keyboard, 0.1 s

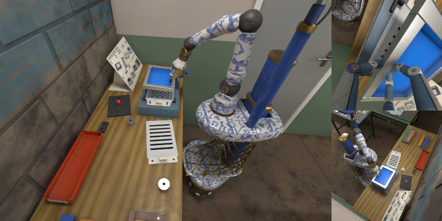R 71 600 965, -33 94 3, -94 -33 7, 17, tips 0 -22 145, 6 12 142, -7 12 142. Base. Camera 1612, 2 68 73, 100 -3 0

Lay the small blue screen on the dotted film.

> f11 s1 x15
